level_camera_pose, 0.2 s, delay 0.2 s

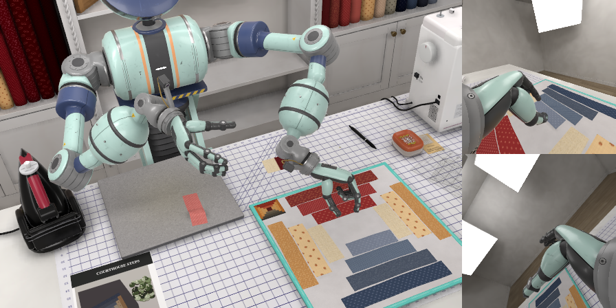R -58 711 898, 98 11 -15, -16 11 -98, 96, tips 15 -12 123, 21 106 124, 4 106 125, -13 107 122. L 231 1003 966, 24 82 -51, -95 30 4, 18, tips 15 -24 124, 15 -70 125, 6 -43 74, -10 -40 66. Camera 1106, -4 64 77, 100 7 0
R486678474598511485484511402096t500500500i500500500m500500500r500500500 L558751492524582449405530504018t500500500i500500500m500500500r500500500

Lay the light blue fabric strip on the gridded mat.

R485678474 L573756487513594468401513496018t500501500r500500499
